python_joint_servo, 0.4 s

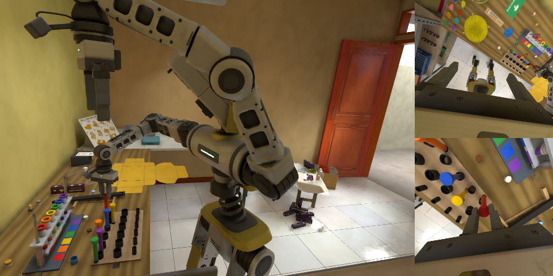R joints 69 87 -90 103 84 -70 -27, 344 -463 122, 0 0 -100, 69 -72 0, 23. L joints 150 -1 -137 44 -21 112 -149, 440 77 611, 0 0 -100, 0 -100 0, 110. Torso joints 461. Base. Camera 517 573 693, -55 -79 -27, -83 56 7
right.servo_j([1.203, 1.524, -1.577, 1.793, 1.463, -1.215, -0.477])
right.gripper.move(0.023)
left.servo_j([2.615, -0.009, -2.387, 0.762, -0.373, 1.947, -2.599])
left.gripper.move(0.110)
torso.move(0.461)
base.move(0.000, 0.000, 0.000)

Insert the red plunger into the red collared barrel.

right.servo_j([1.333, 1.535, -1.402, 1.837, 1.542, -1.514, -0.464])
right.gripper.move(0.013)
left.servo_j([2.614, -0.009, -2.388, 0.761, -0.373, 1.947, -2.599])
